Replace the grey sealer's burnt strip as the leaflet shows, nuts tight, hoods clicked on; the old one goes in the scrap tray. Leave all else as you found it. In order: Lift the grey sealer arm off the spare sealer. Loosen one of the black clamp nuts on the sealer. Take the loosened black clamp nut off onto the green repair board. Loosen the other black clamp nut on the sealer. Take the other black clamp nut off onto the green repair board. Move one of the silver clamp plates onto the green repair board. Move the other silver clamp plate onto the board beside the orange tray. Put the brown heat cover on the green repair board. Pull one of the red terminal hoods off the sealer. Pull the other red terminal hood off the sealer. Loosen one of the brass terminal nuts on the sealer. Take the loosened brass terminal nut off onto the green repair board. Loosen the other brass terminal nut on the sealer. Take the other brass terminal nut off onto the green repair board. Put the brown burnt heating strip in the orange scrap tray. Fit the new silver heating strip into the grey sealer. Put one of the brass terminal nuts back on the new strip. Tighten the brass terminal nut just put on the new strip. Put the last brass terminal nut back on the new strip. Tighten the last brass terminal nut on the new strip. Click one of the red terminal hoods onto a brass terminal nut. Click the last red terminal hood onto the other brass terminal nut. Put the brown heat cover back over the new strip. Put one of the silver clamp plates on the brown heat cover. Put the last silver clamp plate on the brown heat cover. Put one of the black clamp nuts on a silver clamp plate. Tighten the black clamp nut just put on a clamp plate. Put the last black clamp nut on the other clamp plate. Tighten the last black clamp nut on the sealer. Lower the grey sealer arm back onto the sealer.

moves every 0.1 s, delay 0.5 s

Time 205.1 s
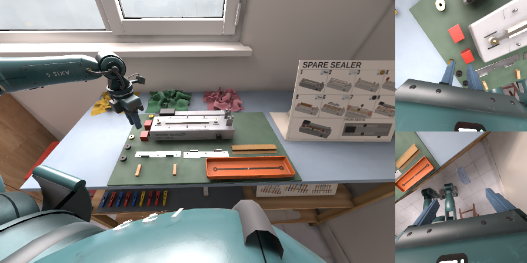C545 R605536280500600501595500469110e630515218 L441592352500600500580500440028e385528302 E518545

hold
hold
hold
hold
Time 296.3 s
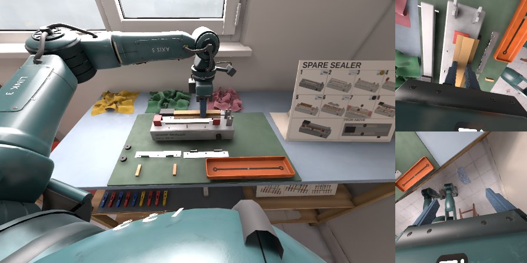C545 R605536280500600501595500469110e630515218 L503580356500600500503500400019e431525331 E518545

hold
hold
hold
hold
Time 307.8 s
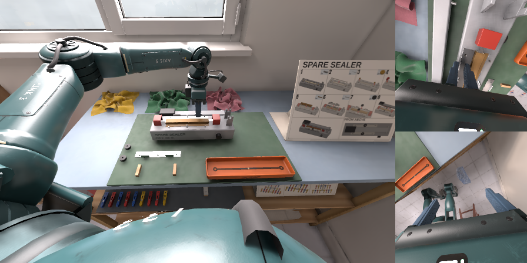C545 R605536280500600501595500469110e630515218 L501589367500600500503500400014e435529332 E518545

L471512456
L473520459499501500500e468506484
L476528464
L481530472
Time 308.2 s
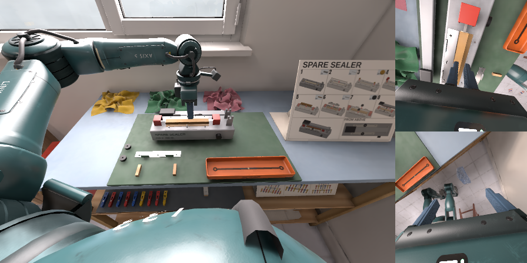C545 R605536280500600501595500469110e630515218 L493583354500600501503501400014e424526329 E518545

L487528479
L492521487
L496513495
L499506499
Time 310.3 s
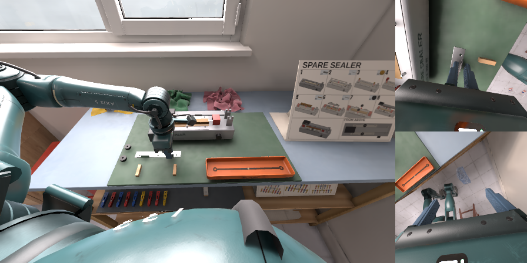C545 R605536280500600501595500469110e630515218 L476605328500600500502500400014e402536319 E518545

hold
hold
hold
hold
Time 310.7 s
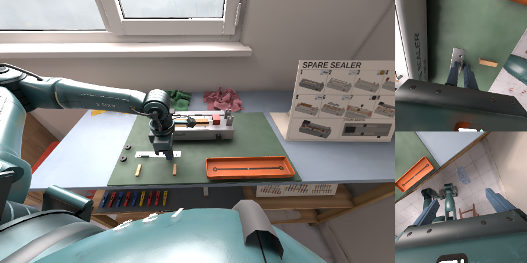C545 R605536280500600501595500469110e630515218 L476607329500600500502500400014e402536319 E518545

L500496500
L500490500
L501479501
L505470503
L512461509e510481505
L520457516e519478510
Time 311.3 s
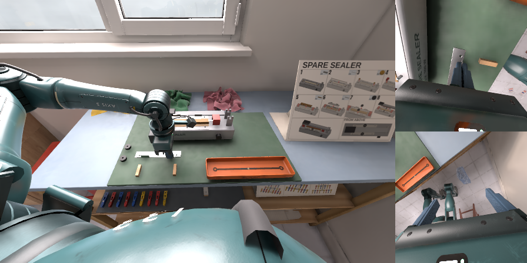C545 R605536280500600501595500469110e630515218 L476607329500600500502500400002e402536319 E518545

L528459522e528479514
L534467526500499500500
L538483530
L539499531
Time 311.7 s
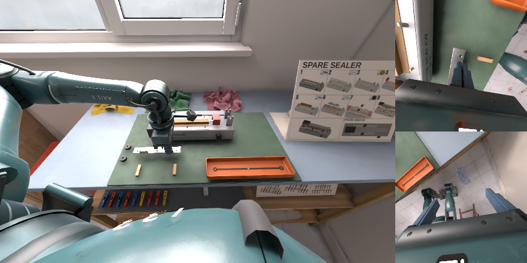C545 R605536280500600501595500469110e630515218 L477599329500600500502500400002e402534319 E518545

L533510526501500500500
L524515519
L513514511
L505509504
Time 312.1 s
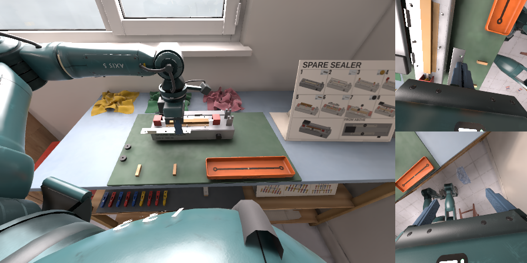C545 R605536280500600501595500469110e630515218 L488582338500600500502500400002e413525325 E518545

L501504501
hold
hold
hold
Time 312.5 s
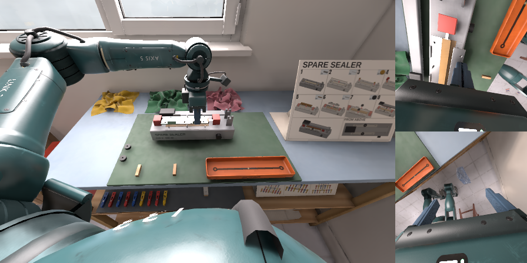C545 R605536280500600501595500469110e630515218 L501584348500600500503500400002e428526330 E518545

hold
hold
hold
L499500500
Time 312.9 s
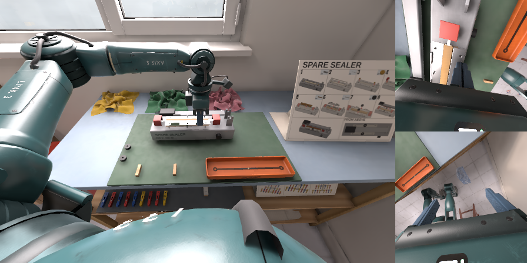C545 R605536280500600501595500469110e630515218 L503586349500600500503500400002e429527331 E518545

L498501500
L498503500
L499505500
L500505500
L500504500
L500504500
L500505500
L500505500
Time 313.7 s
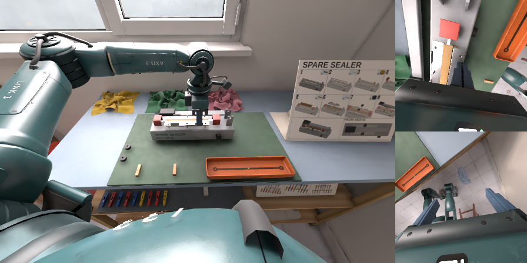C545 R605536280500600501595500469110e630515218 L502587349500600500503500400002e429527331 E518545

L500505500
L500504500
L500504500
L500503500
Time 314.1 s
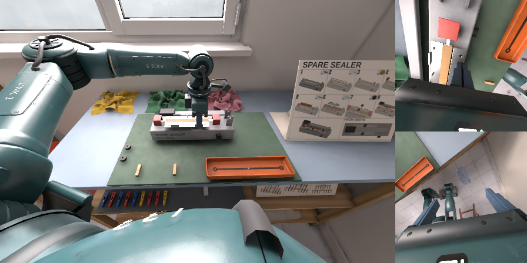C545 R605536280500600501595500469110e630515218 L502589349500600500503500400002e429528331 E518545

hold
L500500500
hold
hold
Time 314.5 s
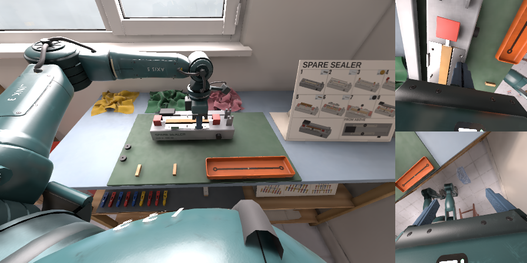C545 R605536280500600501595500469110e630515218 L502591349500600500503500400002e429529331 E518545

hold
hold
hold
L500500500500500500512
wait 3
L500498500
L499495500499500500500
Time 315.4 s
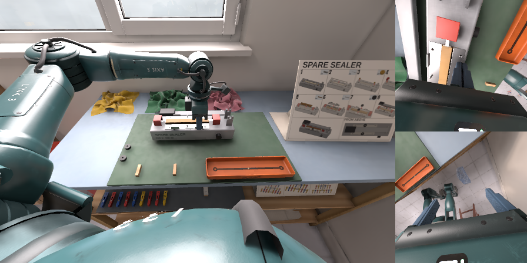C545 R605536280500600501595500469110e630515218 L502591349500600500503500400002e429529331 E518545

L494491498499498500500
L484490494500493500500
L472491489500488500516
L458494485500482500500
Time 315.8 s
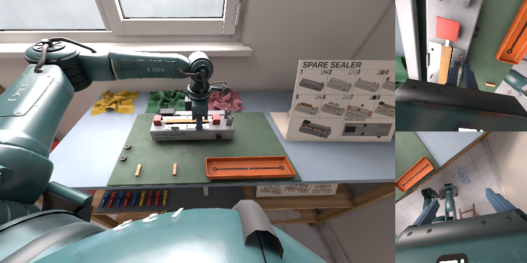C545 R605536280500600501595500469110e630515218 L502591349500600500503500400014e429529331 E518545

L448498482499478500500
L444500480499476500500
L444500479499476500500
L444500479500476500500
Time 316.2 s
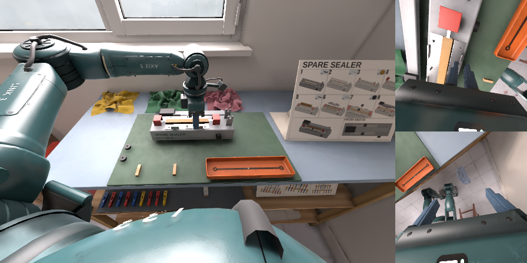C545 R605536280500600501595500469110e630515218 L498588348500600500509500400014e426528330 E518545

L443502480500475501500
L443505480499475501500
L447510481499476500500
L450518482499477500500
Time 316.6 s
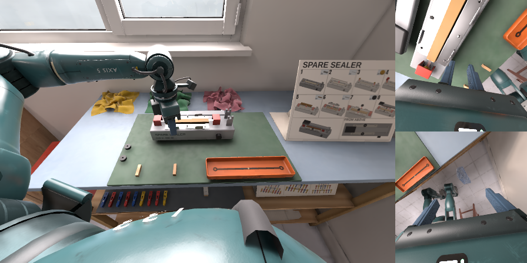C545 R605536280500600501595500469110e630515218 L476586340501600500540499408030e406529321 E518545

L457524485500479501500
L468526489500484501500
L480521493500490501500
L491513497
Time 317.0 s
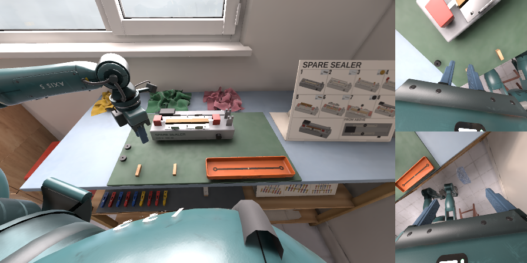C545 R605536280500600501595500469110e630515218 L452588332501600500570499429030e385534303 E518545

L497506499
L500502500
hold
hold
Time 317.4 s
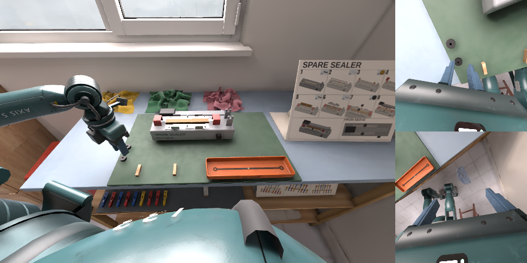C545 R605536280500600501595500469110e630515218 L436597326501600500587499450030e375540284 E518545

L500500500
hold
hold
hold
L500503500
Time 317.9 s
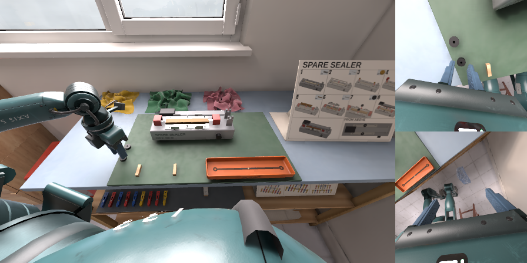C545 R605536280500600501595500469110e630515218 L435600326500600500588500452030e374540281 E518545

L500507500
L500510500500499500500
L500511501
L500509501
L501506500
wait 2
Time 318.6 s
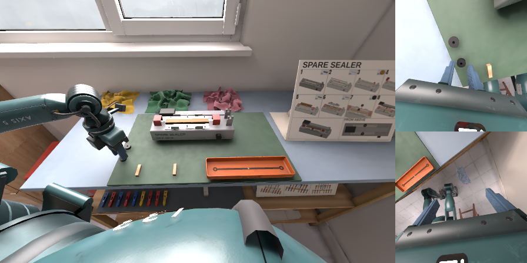C545 R605536280500600501595500469110e630515218 L435602326500600500588500452030e374540281 E518545

L500500500500500500470
hold
hold
hold
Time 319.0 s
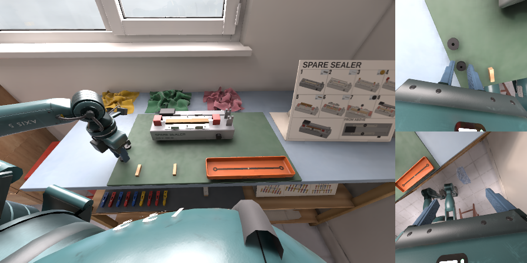C545 R605536280500600501595500469110e630515218 L435605326500600500588500453030e374540282 E518545

hold
hold
L501495501500498500500
L504489502500495500500
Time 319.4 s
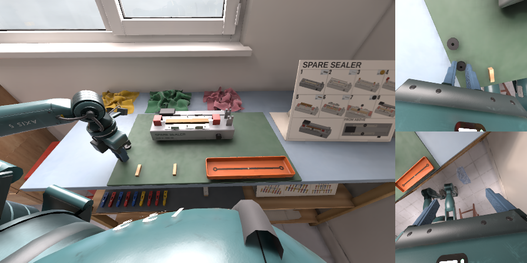C545 R605536280500600501595500469110e630515218 L435605326500600500588500453021e374540282 E518545

L511478505500486500500
L520468509500475500500
L529463513500464500500
L536464516499457500500e522482540
L542474519499454500500
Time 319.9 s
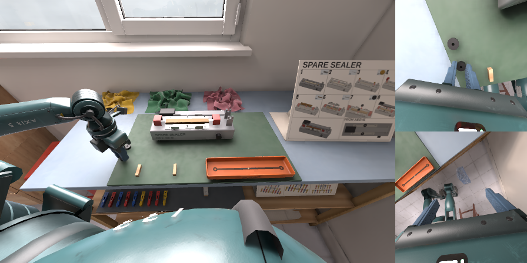C545 R605536280500600501595500469110e630515218 L435604326500600500589500454021e374540282 E518545

L547484522500453500500
L552493523500453499500
L555497525501453499500
L555500525501454500500e548487538
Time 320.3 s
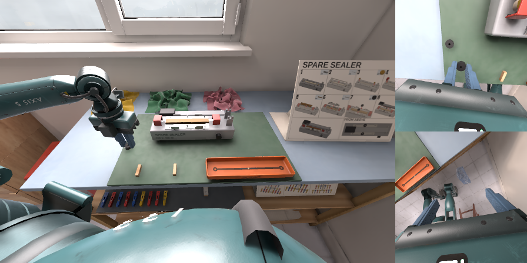C545 R605536280500600501595500469110e630515218 L445590330500600500600500494021e378538291 E518545

L553501525500454500500e550489533
L546502522500460499500e545492525
L536503516501469499500
L522503510501481499500
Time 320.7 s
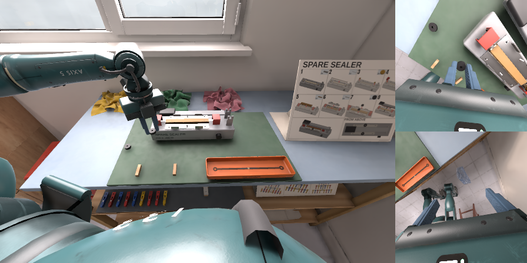C545 R605536280500600501595500469110e630515218 L466584340500600500581500558021e393530311 E518545

L510503505501491500500
L503503502500497500500
hold
hold
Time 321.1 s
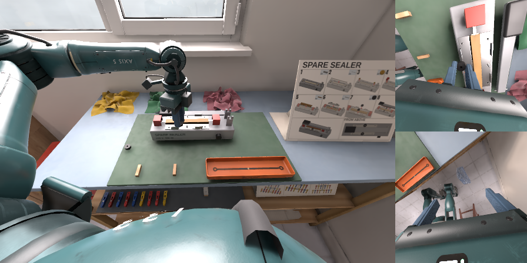C545 R605536280500600501595500469110e630515218 L487585349500600499533501594021e413525325 E518545

hold
hold
hold
hold
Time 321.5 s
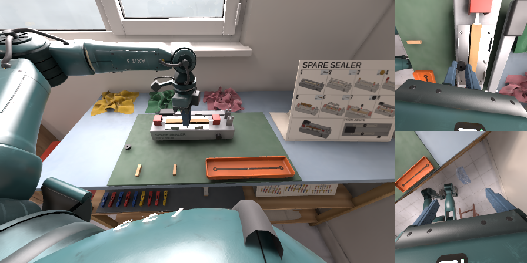C545 R605536280500600501595500469110e630515218 L491586351500600500520500598021e420525328 E518545

L499500500
L499502501
L499503501
L500505500
L500505500
L500505500
L500505500
L500504500
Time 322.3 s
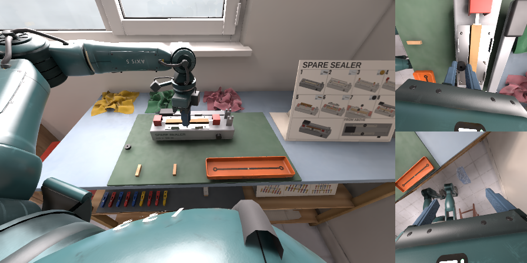C545 R605536280500600501595500469110e630515218 L491586351500600500520500598021e419525328 E518545

L500503500
hold
L500500500
hold
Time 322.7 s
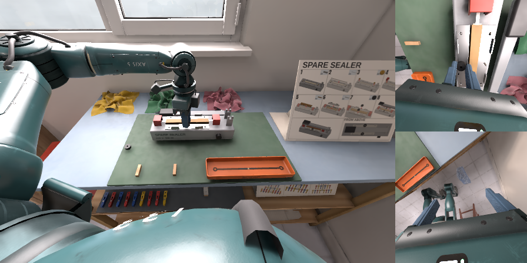C545 R605536280500600501595500469110e630515218 L491588351500600500520500598021e419526328 E518545

hold
hold
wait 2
L500500500500523500500
L500500500500546500500
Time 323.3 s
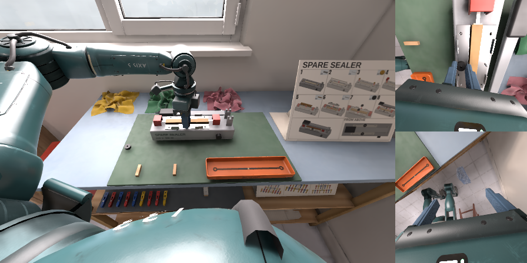C545 R605536280500600501595500469110e630515218 L491589351500600500520500598021e419526328 E518545

L500500500500556500500
L500500500500557500500
L500500500500557500500e500500500
L500500499500556500500
L500500499500556500500
L499501499500557500500
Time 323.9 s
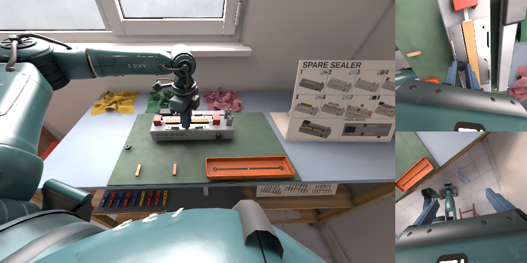C545 R605536280500600501595500469110e630515218 L491589351500600500550500587021e419527328 E518545

L499501499500558500500
L499501499500557501500
L499501499500557501500e500500500
L499501499500557501500
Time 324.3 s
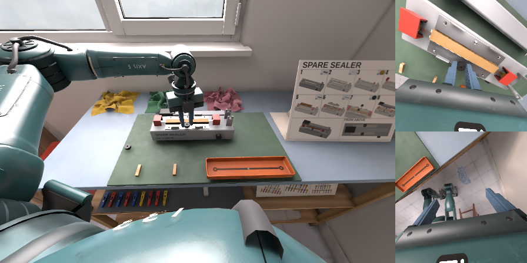C545 R605536280500600501595500469110e630515218 L491589351500600500598500522021e419528328 E518545

L499501500500556501500
L499501500500557501500
L499501500500557501500
L499501500500557501500
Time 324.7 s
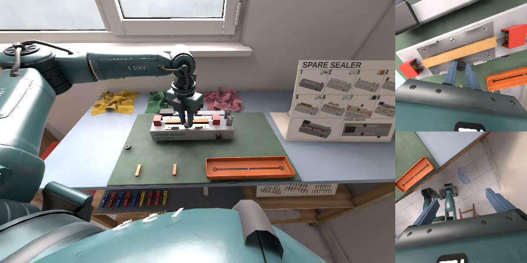C545 R605536280500600501595500469110e630515218 L491589351501600500582500442021e419530328 E518545

L499501500500557501500e500500500
L499501500500556501500
L499501500500557501500
L499501500500557501500
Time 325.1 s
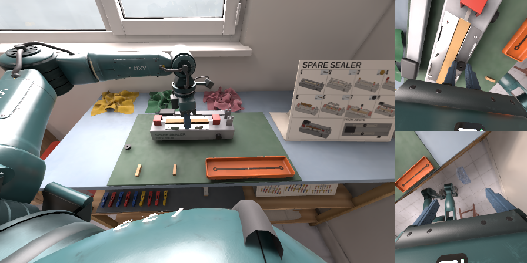C545 R605536280500600501595500469110e630515218 L491589351500600500512500401021e419531328 E518545

L499501500500557501500
L499501500500556501500e500499500
L499501501500557501500
L499501501500557501500
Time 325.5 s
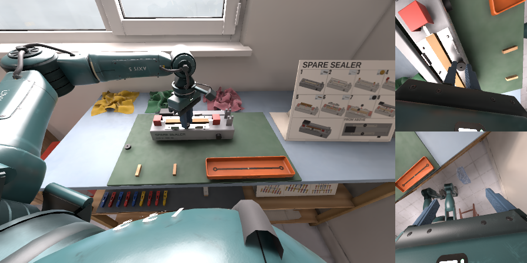C545 R605536280500600501595500469110e630515218 L491589351500600500435500424021e419531328 E518545

L499501501500557501500
L499501501500553501500
L499501500500534501500
hold
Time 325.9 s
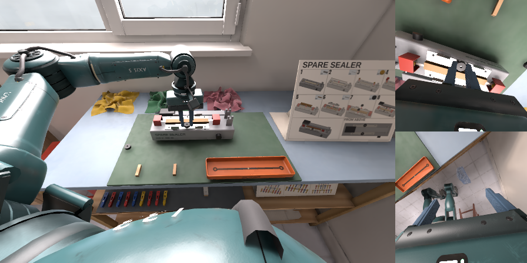C545 R604536280500600501595500469110e630515218 L491589351500600500400500497021e419533328 E518545

hold
hold
L500501500500500500510
L500501500500500500508
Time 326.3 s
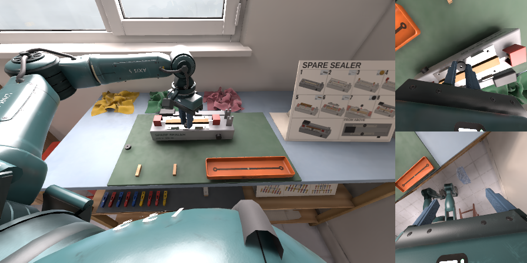C545 R605537280500600501595500469110e630515218 L491589351500600500429500571021e419534328 E518545

hold
hold
L500499500500488500500
L500499500500468500500e501495500
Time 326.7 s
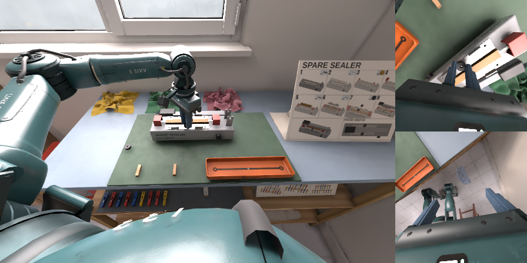C545 R605537280500600501595500469110e630515218 L491589351500600500438500578021e419534328 E518545

L500500500500453500500
L501500500500448500500
L500500500500447500500
L500500500500447500500
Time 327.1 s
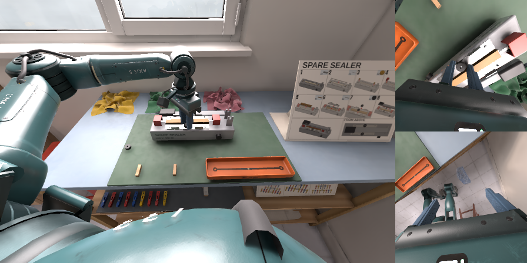C545 R605536280500600501595500469110e630515218 L491590351500600500437500577029e419534328 E518545

L500500500500447500500e501497500
L500500500500447500500
L500500500501447500500
L500500500501448500500
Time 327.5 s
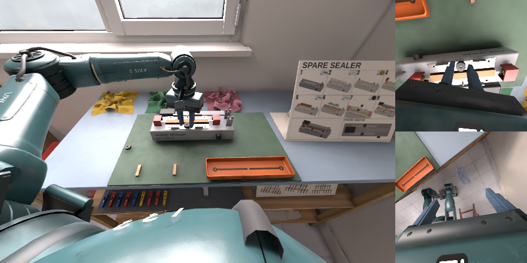C545 R605537280500600501595500469110e630515218 L491589351500600500402500521029e419533328 E518545

L500500500500447499500
L500500500500447499500e499495499
L500500500500447500500
L501500500500447500500
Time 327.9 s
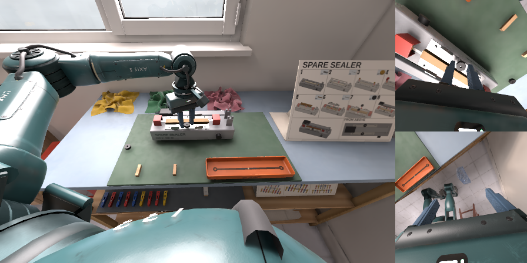C545 R605536280500600501595500469110e630515218 L491589351499600500416499446029e419532328 E518545

L500500500500448500500
L500500500500447500500
L500500500500448500500
L500500500500447500500e498497499
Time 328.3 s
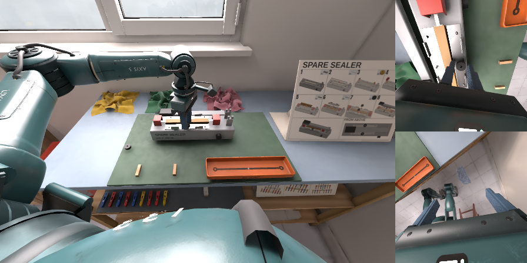C545 R605536280500600501595500469110e630515218 L491589351500600500477500403029e419531328 E518545

L500500500500447500500
L500499500501446500500
L500500500501447500500
L500500500500448500500e499495499
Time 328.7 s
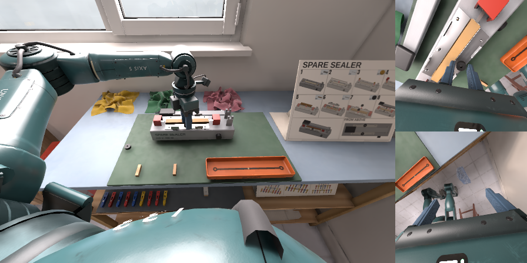C545 R605536280500600501595500469110e630515218 L491589351500600499560500420029e419531328 E518545

L500500500500447499500
L500500500500447500500
L500500500500447500500
L501500500500447500500
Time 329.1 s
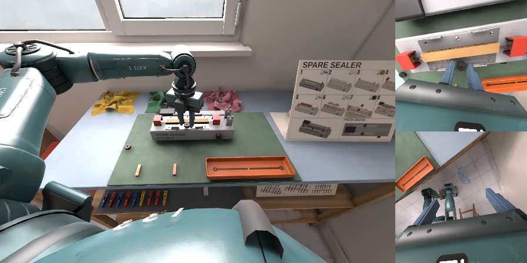C545 R605536280500600501595500469110e630515218 L491589351500600500597500475029e419530328 E518545

L500500500500448500500e502495500
L500500500500448500500
L500500500500458500500
L500500500500479500500
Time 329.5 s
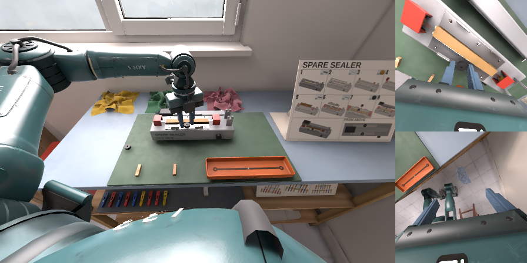C545 R605536280500600501595500469110e630515218 L491589351500600500586500550029e419528328 E518545

hold
hold
L500500500500500500471
hold
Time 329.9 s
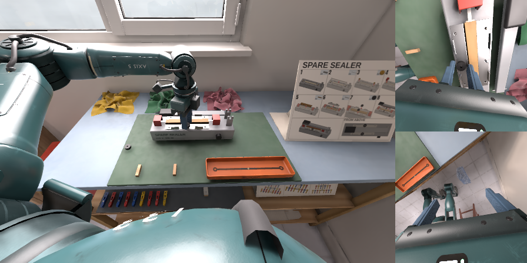C545 R605536280500600501595500469110e630515218 L491589351500600500523500597029e419527328 E518545

hold
hold
hold
hold
L500500500500512500500
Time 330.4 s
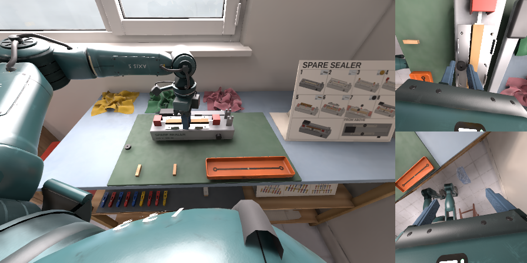C545 R605536280500600501595500469110e630515218 L491589351500600500518500598028e419527328 E518545

L500500500500533500500
L500500500500548500500
L500500500500552500500
L500500500500553500500e500500500
L500500500500553500500
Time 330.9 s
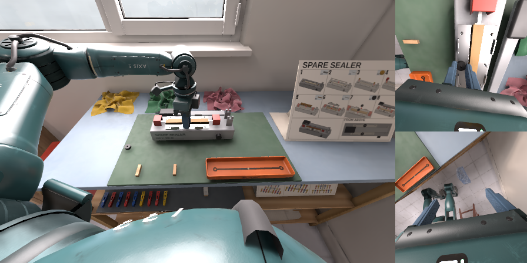C545 R605536280500600501595500469110e630515218 L491589351500600500518500598021e419527328 E518545

L500500500500553500500
L500500500500553500500
L500500500500553501500
L500500500500553501500
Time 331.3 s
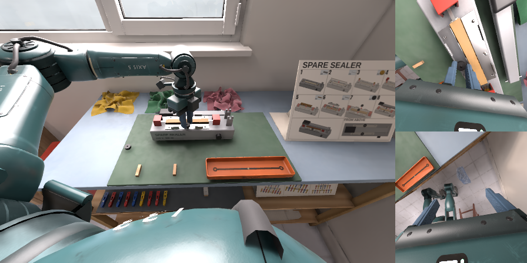C545 R605536280500600501595500469110e630515218 L491589351500600500570500571021e419529328 E518545

L500500500500553500500e500501500
L500500500500553500500
L500500500500553500500
L500500500500554500500
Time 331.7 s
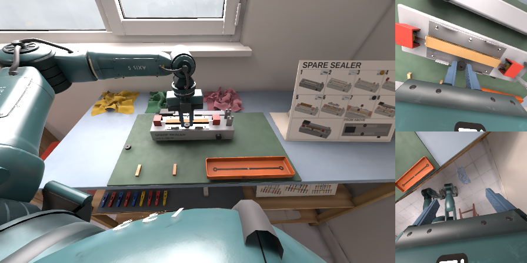C545 R605536280500600501595500469110e630515218 L491589351500600500600500492021e419530328 E518545

L500500500500553500500e500500500
L500500500500553500500
L500500499500553500500
L500500499500553500500
